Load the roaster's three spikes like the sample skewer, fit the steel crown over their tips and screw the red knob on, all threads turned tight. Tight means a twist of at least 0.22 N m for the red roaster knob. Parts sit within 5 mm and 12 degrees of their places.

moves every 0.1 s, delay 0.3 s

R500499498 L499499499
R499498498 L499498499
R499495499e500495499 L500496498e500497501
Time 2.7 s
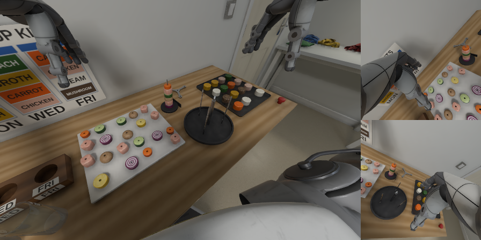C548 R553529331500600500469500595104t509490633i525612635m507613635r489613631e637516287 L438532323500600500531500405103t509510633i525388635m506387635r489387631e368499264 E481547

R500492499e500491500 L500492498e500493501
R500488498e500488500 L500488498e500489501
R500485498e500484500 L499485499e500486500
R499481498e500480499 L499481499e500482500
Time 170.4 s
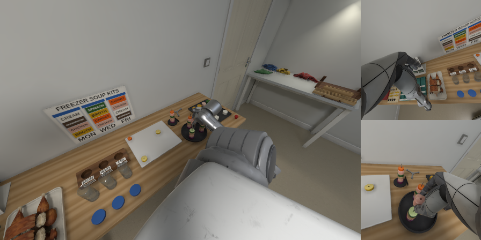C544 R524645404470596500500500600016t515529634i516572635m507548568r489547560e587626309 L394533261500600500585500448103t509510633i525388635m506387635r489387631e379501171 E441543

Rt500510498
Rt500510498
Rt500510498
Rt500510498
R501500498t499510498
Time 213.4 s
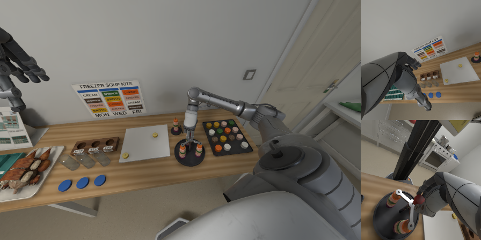C545 R517642364500600500471500404025t515531634i526572635m507572635r489547560e593591342 L423533309500600500548500412103t509510633i525388635m506387635r489387631e365500238 E471544

R500505499t501531488
R500503499t501531488
R500501499t501531488
Rt501531488
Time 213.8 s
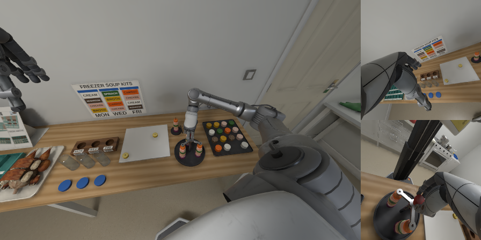C545 R517644364500600500471500404025t515531634i526572635m507572635r489547560e593592342 L423533309500600500548500412103t509510633i525388635m506387635r489387631e365500238 E471544

Rt501531488
Rt501531488
Rt501531488
Rt500531488
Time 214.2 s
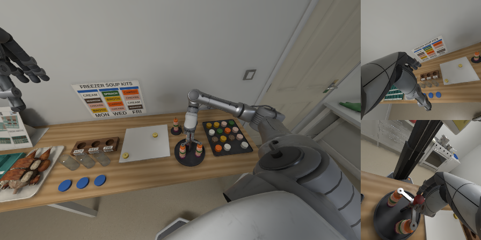C545 R517645364500600500471500404025t515531634i526572635m507572635r489547560e593592342 L423533309500600500548500412103t509510633i525388635m506387635r489387631e365500238 E471544

Rt500531488
Rt500531488
Rt500531488
Rt500531488
Rt500531488
Rt500531488
R500501499t500531488
R500504499t500531488
R500504499t500531488
Rt500531488
R500501500500507500500t500531488
R501501500500519500500t500531488
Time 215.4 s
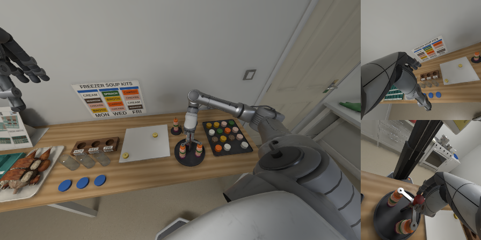C545 R517646364500600500471500404025t515531634i526572635m507572635r489547560e593593342 L423533309500600500548500412103t509510633i525388635m506387635r489387631e365500238 E471544

R501502500500532500500t500531488
R501502499500543500500t500530488
R502502499501548500500t500531488
R502502499501550500500t500531488
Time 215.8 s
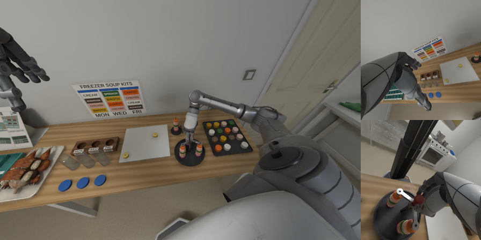C545 R518646364500600500459500409024t515531634i526572635m507572635r489547560e596593340 L423533309500600500548500412103t509510633i525388635m506387635r489387631e365500239 E471544

R502502499500551501500t500530488
R501502499500551501500t500530488e527510466
R501502498501551500500t500531488
R501502498501550500500t500531488e507535463
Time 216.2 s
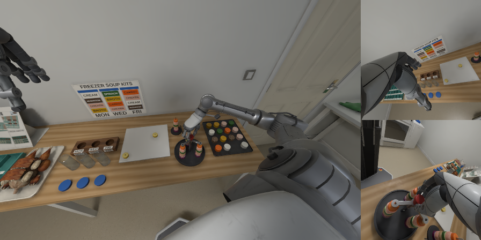C545 R518646364501600500411501454024t515531634i526572635m507572635r489547560e609593329 L423533309500600500548500412103t509510633i525388635m506387635r489387631e365500239 E471544

R501502498501550501500t500531488
R501501498501551501500t500531488
R500501498501551500500t500531488e467558470
R500501498500551500500t499531488
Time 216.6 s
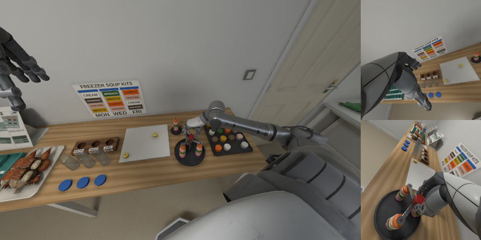C545 R518646364501600500403501526024t515531634i526572635m507572635r489547560e617600315 L423533310500600500548500412103t509510633i525388635m506387635r489387631e365500239 E471544

R500501498500551500500t499531488
R499501498500551499500t499531488
R499501498500546499500t499516496i499491498m500492498
R500501498500539499500t500501500i500500501m500499500
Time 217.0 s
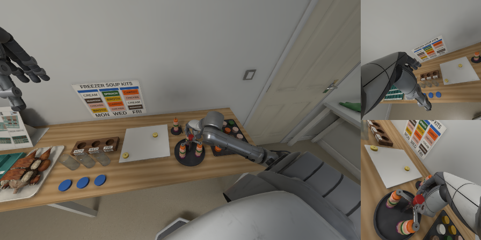C545 R518646364499600500447500584024t515531634i526572635m507572635r489547560e606623302 L423533310500600500548500412103t509510633i525388635m506387635r489387631e365500239 E471544

R500501498500526499500t500499500i500501500m500501500
R500501498500512499500
Rt500500499i500501499m500500499
Rt500499500m500501500
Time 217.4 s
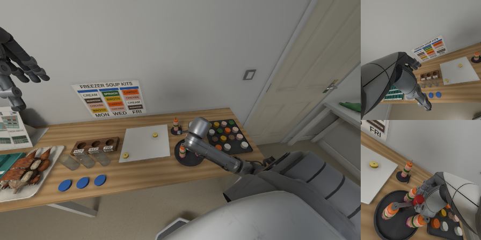C545 R518646363499600500510500599026t515530634i527572635m507572635r489547560e583638299 L423533310500600500548500412103t509510633i525388635m506387635r489387631e365500239 E471544

Rt499496500i500504500m500504500
Ri499505500m500504500
R500499500
R500498501t500498500i499501500m499500500r500498504
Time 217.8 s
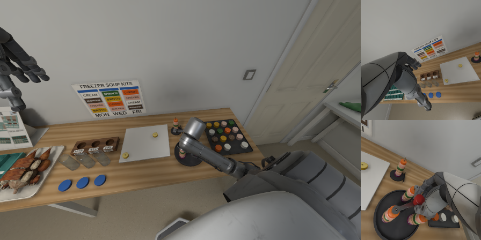C545 R517646363500600500521500598029t515529634i527574635m507574635r489547560e579639299 L423533309500600500548500412103t509510633i525388635m506387635r489387631e365500239 E471544

R500498501500493500500i500498500m500499500r500497507
R501499500500480500500i500498500r500497507
R501499499500465500500r500499506e546479502
R502499499500452501500r500499504
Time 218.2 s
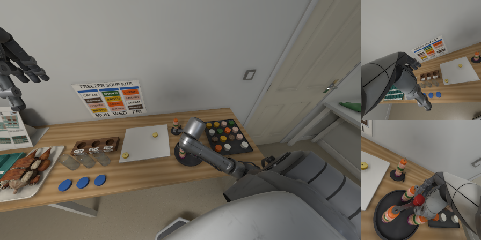C545 R517646363500600500521500598037t514525634i526579635m507578635r489547561e579639300 L423533309500600500548500412103t509510633i525388635m506387635r489387631e365500239 E471544

R502499499500446501500r500500503
R501499499500444501500r500500502
R500499499500443501500
R500498499500444502500
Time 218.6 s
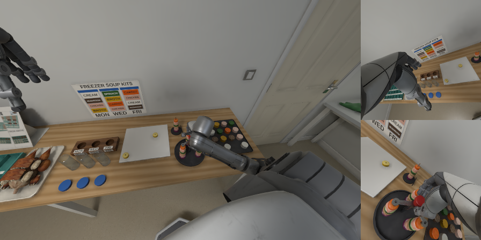C545 R517647364501600500473501596037t514524634i526577635m507577635r489544569e596631301 L423533309500600500548500412103t509510633i525388635m506387635r489387631e365500239 E471544

R501498500499444502500e520438539
R501497500499445501500
R500497500499444501500e487465541
R500497499499444501500
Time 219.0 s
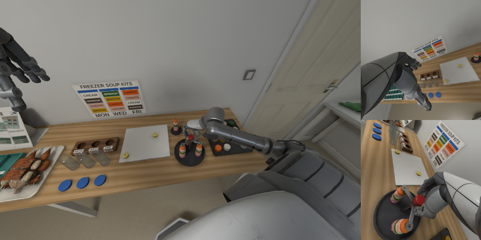C545 R517647363502600500411501545037t514524634i526577635m507577635r489544571e615606311 L423533310500600500548500412103t509510633i525388635m506387635r489387631e365500239 E471544

R499497499499444501500
R499497499499444500500
R499497499499448500500t500502500i500498500m500497500
R499497499499457500500t501504500i500496500m500496500
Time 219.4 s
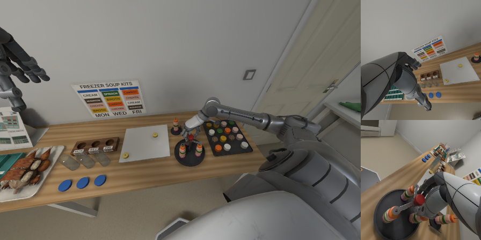C545 R517647363501600501406501465037t514524634i526577635m507577635r489544571e612591327 L423533309500600500548500412103t509510633i525388635m506387635r489387631e365500238 E471544

R499498498500471499500m500495500
R500498498500487499500t500503500i500496500
R500499498500503499500t500500501i500500501m500501500
R500499499500519500500t501511498i499496499m500496498r500500499
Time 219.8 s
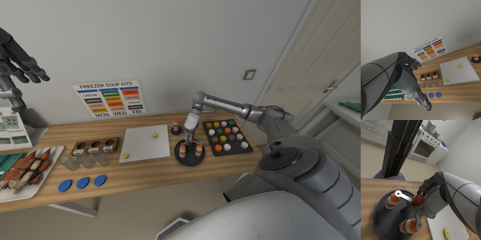C545 R517647363499600500455500411033t515526634i526575635m507575635r489544571e598591339 L423533309500600500548500412103t509510633i525388635m506387635r489387631e365500238 E471544

R501499499500534500500t502523493i499490497m499490496r500500497
R501500498500545500500t502526491i498488496m499488495
R501499498500552500500t501520493i499490497m500491497r500500497
R501499498500554501500t501520494i498489497m500491497r500500497
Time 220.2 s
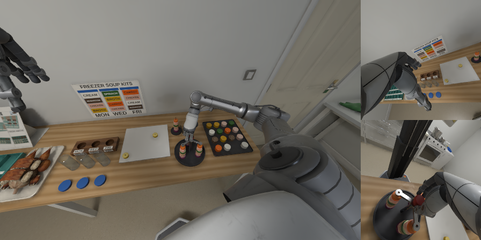C545 R517646363500600500454500411029t515528634i526573636m507573635r489544571e598591339 L423533309500600500548500412103t509510633i525388635m506387635r489387631e365500238 E471544

R500499498500554501500t501518495m500491498r500500497e530506467
R500499498501553501500t501517496i499490498r500500497
R500499498501553501500t501516496i499491498m500492498r500501497e511532464
R499499498501553501500t500514496i499492498m500494498r500501497
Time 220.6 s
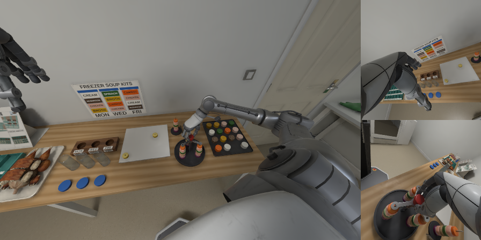C545 R517647363501600500407501464025t515530633i526572635m507571634r489544567e612589328 L423533309500600500548500412103t509510633i525388635m506387635r489387631e365500238 E471544

R499500498501554500500t500512497i499494499r500501497e483561464
R499499498501554500500t500510498i499495499m500496499
R499499498501555500500t500509498i499496499m500497499r500501498
R499499498501555500500t500508498
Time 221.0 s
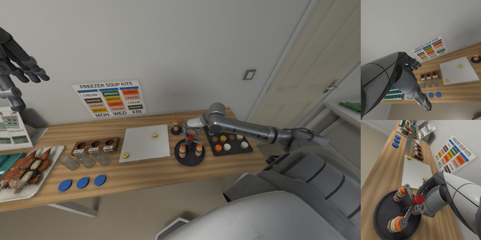C545 R517646364500600499409500540026t515529634i526572635m507571635r489545563e618601313 L423533309500600500548500412103t509510633i525388635m506387635r489387631e365500239 E471544

R499499499501550499500t500504499i500498499m500498499
R499499499500541499500t500501500i501500500m500499500r500499501
R499499498500527499500t500501500i500501500m500501500
R499499498500513499500t500500499
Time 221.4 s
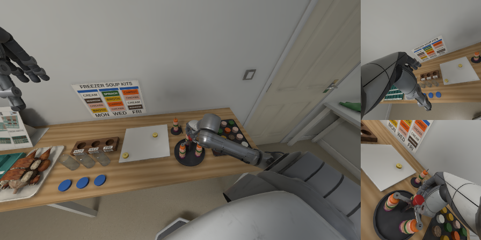C545 R517646364499600500465500594027t515529634i526572635m507571635r489546561e601626303 L423533310500600500548500412103t509510633i525388635m506387635r489387631e365500239 E471544

Rt500500499i499502500m500501500
Rt500499500i500502500m500501500
Rt499497500i500504500m500504500
R501500499500493500500
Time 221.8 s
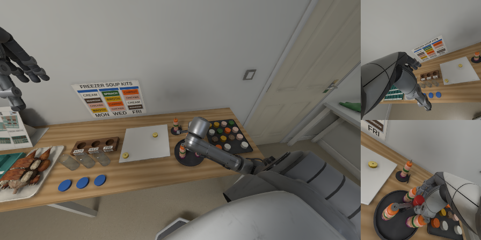C545 R517646363499600500507500600029t515527634i526573635m507572635r489545561e587635302 L423533310500600500548500412103t509510633i525388635m506387635r489387631e365500239 E471544

R500500499500480500500r500500502
R501499499500466500500r500499505
R501499499500455500500r500499506e553462507
R502499499500449501500r500499506
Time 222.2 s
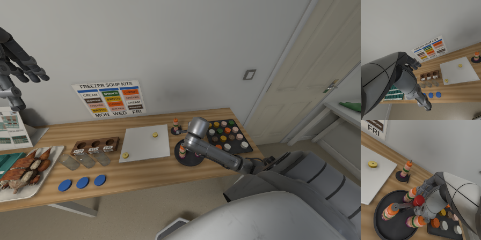C545 R517646364500600500503500600035t514524634i526576635m507576635r489545561e588634302 L423533309500600500548500412103t509510633i525388635m506387635r489387631e365500239 E471544

R501499499500446501500m500501500r500500505
R500499499500446502500
R500498499499447502500
R500498500499447501500r500500501e510441539
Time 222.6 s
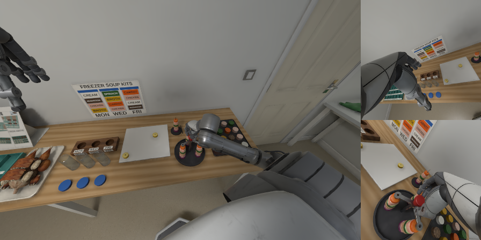C545 R517647364502600500445501583037t514524634i526577635m507577635r489543568e607620305 L423533309500600500548500412103t509510633i525388635m506387635r489387631e365500239 E471544

R501497500500447501500
R500497500499447501500e481475537
R500497499499446501500
R499497498499445501500
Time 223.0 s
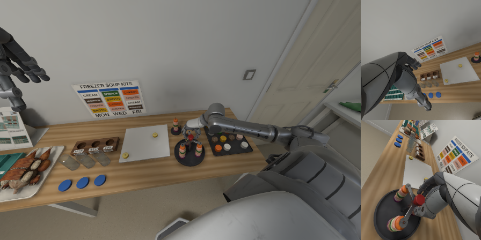C545 R517647363502600500402502519037t514524634i526577635m507577635r489544571e618594318 L423533310500600500548500412103t509510633i525388635m506387635r489387631e365500239 E471544

R499497499499446500500
R498498498499451499500t500502500i500497500m500497500
R499498498499459499500t501504500i500495500m500495500
R499498498499472499500
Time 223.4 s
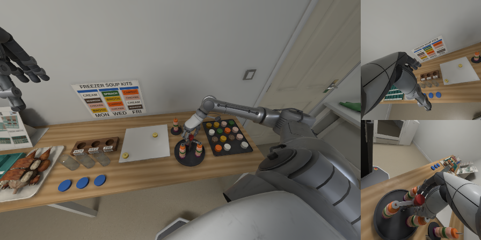C545 R518647364500600501417501444037t514524634i526577635m507577635r489544571e609587332 L423533309500600500548500412103t509510633i525388635m506387635r489387631e365500238 E471544

R500498498500487499500t501503500i500497500m500496500
R501498498500504500500t500503500i500501500
R501499499500520500500t500504499i499497499m500498499
R501499499500534500500t501515496i499492498m500493497r500500497
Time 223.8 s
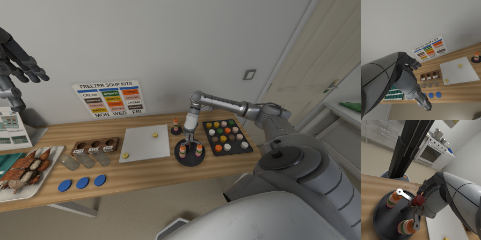C545 R517647363499600500463500407031t515527634i526573635m507574635r489544571e596588341 L423533309500600500548500412103t509510633i525388635m506387635r489387631e365500238 E471544

R500499499500545500500t502524492i498487496m500488495
R500499499500551500500t502522493i499488497r500500497
R501499499500554501500t501521494r500500497
R501499498501554501500t501520494r500500497
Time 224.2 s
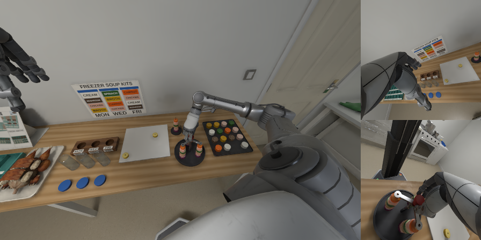C545 R517646363500600500441500419027t515529634i526572635m507572635r489544571e601588338 L423533309500600500548500412103t509510633i525388635m506387635r489387631e365500238 E471544

R500499498501554501500t501519495i498489497m499490497r500500497e524512467
R500499498501554501500t501516495i498490497m499491497r500501497
R499499498501554501500t501515496i498492498m499492498r500501497e501550463
R499499498501554501500t500513497i498493498m500493498r500501497
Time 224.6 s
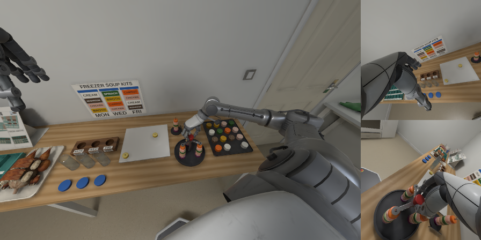C545 R517646364501600500401501483025t515530633i527572635m507571635r489544566e616586326 L423533309500600500548500412103t509510633i525388635m506387635r489387631e365500238 E471544

R499499498501554500500t500512497m500494498r500501497
R499499499501554500500t500512497i499494499
R499499499501555500500t500511498m500495498r500501498
R499499499501550499500t500506499i500497499m500497499r500501500
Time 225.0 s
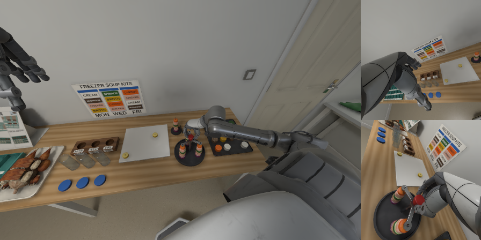C545 R517646364500600499418500558026t515529634i526571635m506571635r489545563e617604311 L423533309500600500548500412103t509510633i525388635m506387635r489387631e365500239 E471544

R499499499500541499500t500501500i500500499m500500501r500499501
R499499499500528499500t500500499i500501500m500501500
R500499498501513499500i500502500m500501500r500499501
Rt500500499m500501499
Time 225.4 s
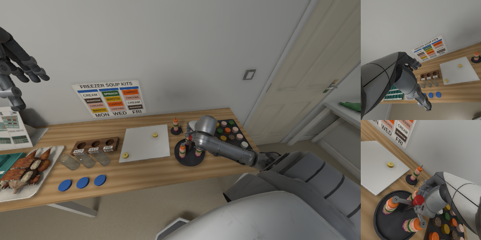C545 R517646364499600500482500598027t515528634i526571635m507571635r489546560e598627304 L423533310500600500548500412103t509510633i525388635m506387635r489387631e365500239 E471544

Ri500502500m500501500
Rt500497500i500503500m500503500
R500499499500493500500
R500500500500481500500t500498501m500503500r500500502
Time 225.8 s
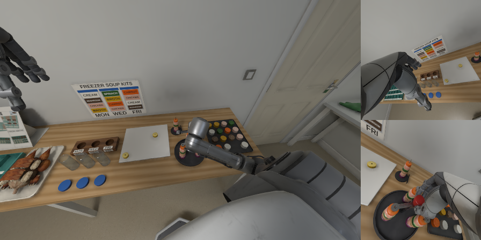C545 R517646363500600500507500600030t515527633i526573635m507573635r489545562e589633304 L423533309500600500548500412103t509510633i525388635m506387635r489387631e365500239 E471544

R501500500500467500500i500501500r500499505
R501499499500455500500r500499506
R501499498500448500500r500499506
R501499498500445501500r500500504
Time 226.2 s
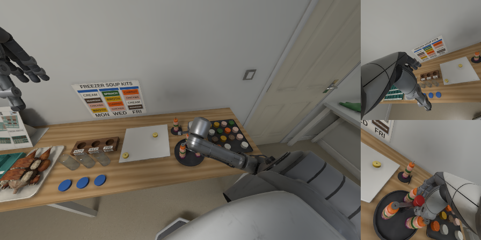C545 R517646364500600500494500600035t514524633i526576635m507576635r489545562e594630304 L423533309500600500548500412103t509510633i525388635m506387635r489387631e365500239 E471544

R501498499499445501500i500501500r500500503
R500497500499446501500
R500498500499447502500e507438538
R500498500499447501500
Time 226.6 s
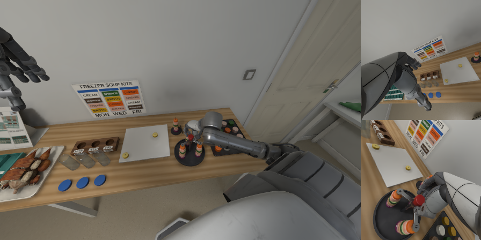C545 R517647363502600500429501571036t514524634i526576635m507577635r489544569e613611309 L423533309500600500548500412103t509510633i525388635m506387635r489387631e365500239 E471544

R500497499499447501500e479476536
R500496499499446501500
R499497498499446501500
R498498498499445500500
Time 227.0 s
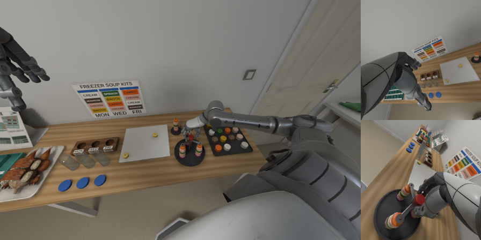C545 R517647363502600501400502499037t514524634i526577635m507577635r489544571e618585324 L423533310500600500548500412103t509510633i525388635m506387635r489387631e365500238 E471544

R498498498499450500500t501503500i500498500m500496500
R499497499499459500500t501505500i500496500m500495500
R499498498499472499500m500495500
R499499498500487499500t501503500i500496500m500499500
